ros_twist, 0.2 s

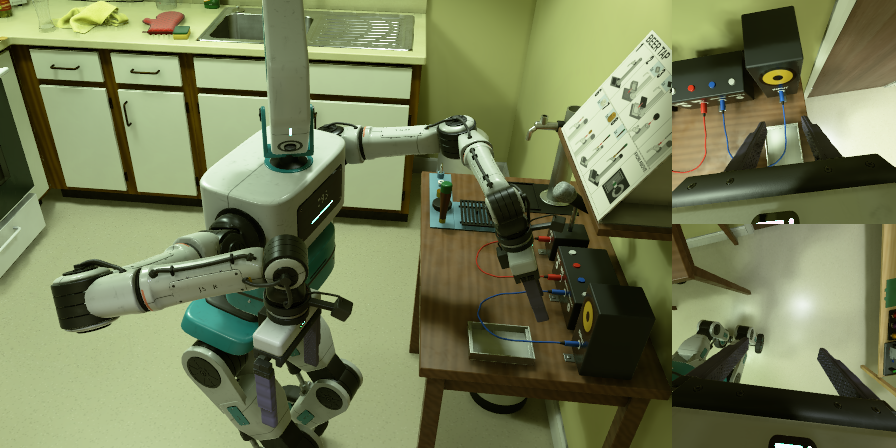R 297 -404 233, 0 0 -100, 0 -100 0, 128. L 615 81 152, 40 13 -91, 33 -95 0, 65. Base. Camera 658 -996 1035, -35 74 -57, 90 44 1

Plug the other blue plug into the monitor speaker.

right_twist: {linear: {x: 0.000, y: 0.000, z: 0.000}, angular: {x: 0.00, y: 0.00, z: 0.00}}
right_gripper: {position: 0.128}
left_twist: {linear: {x: -0.111, y: -0.041, z: 0.117}, angular: {x: -0.02, y: 0.02, z: -0.01}}
left_gripper: {position: 0.070}
cmd_vel: {linear: {x: 0.000, y: 0.000}, angular: {z: 0.00}}
